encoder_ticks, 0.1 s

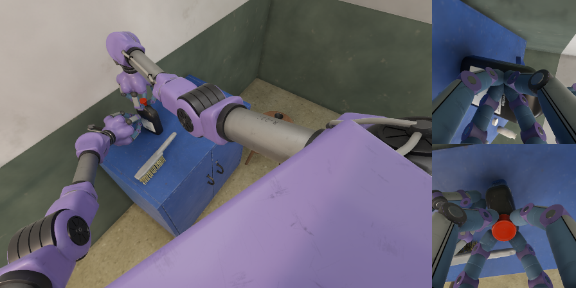R joints 60 -7 31 27 -101 161, 808 -171 194, 14 0 -99, -55 -83 -7, 27, tips 0 -24 178, 24 1 178, -1 23 178, -23 -2 177. L joints 44 -14 23 74 -39 145, 814 -112 110, 57 -69 -44, 74 21 63, 2, tips 0 11 179, 12 0 180, 0 -11 181, -11 0 180. Camera 77 -41 839, 47 -33 -82, -57 -82 0
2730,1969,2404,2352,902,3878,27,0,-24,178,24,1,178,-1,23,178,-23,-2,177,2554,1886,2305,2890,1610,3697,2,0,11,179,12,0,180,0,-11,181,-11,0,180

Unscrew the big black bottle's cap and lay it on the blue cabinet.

2734,1970,2360,2337,939,3706,12,0,0,164,-9,0,156,0,-11,155,10,0,156,2564,1886,2286,2903,1614,3682,0,0,6,176,5,0,176,1,-3,176,-4,-2,177
